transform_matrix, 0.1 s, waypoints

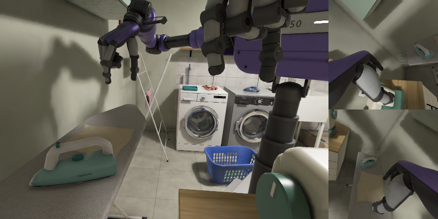R 623 -506 1029, 0 -2 -100, 98 20 0, 83, tips 27 5 217, 27 152 219, 11 76 130, -17 71 116, -37 69 104. L 721 64 1120, 14 10 -98, -97 20 -12, 82, tips 27 -5 217, 26 -151 219, 11 -76 130, -17 -70 116, -38 -69 104. Camera 1043 201 1132, -67 -68 -29, -72 69 4
right matrix: -0.197 0.980 0.003 0.623 0.980 0.197 -0.023 -0.506 -0.023 -0.001 -1.000 1.029; gripper: 0.083; thumb: 0.027 0.005 0.217; index: 0.027 0.152 0.219; middle: 0.011 0.076 0.130; ring: -0.017 0.071 0.116; little: -0.037 0.069 0.104
left matrix: -0.184 -0.973 0.141 0.721 -0.975 0.199 0.100 0.064 -0.126 -0.119 -0.985 1.120; gripper: 0.082; thumb: 0.027 -0.005 0.217; index: 0.026 -0.151 0.219; middle: 0.011 -0.076 0.130; ring: -0.017 -0.070 0.116; little: -0.038 -0.069 0.104

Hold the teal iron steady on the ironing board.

right matrix: -0.315 0.949 0.030 0.639 0.949 0.315 -0.014 -0.479 -0.023 0.024 -0.999 1.003; gripper: 0.067; thumb: 0.027 0.017 0.217; index: 0.027 0.140 0.219; little: -0.037 0.068 0.104
left matrix: -0.286 -0.926 0.245 0.719 -0.938 0.323 0.126 0.037 -0.195 -0.194 -0.961 1.096; gripper: 0.066; thumb: 0.027 -0.017 0.217; index: 0.026 -0.138 0.219; middle: 0.011 -0.075 0.131; ring: -0.017 -0.070 0.117; little: -0.037 -0.069 0.104
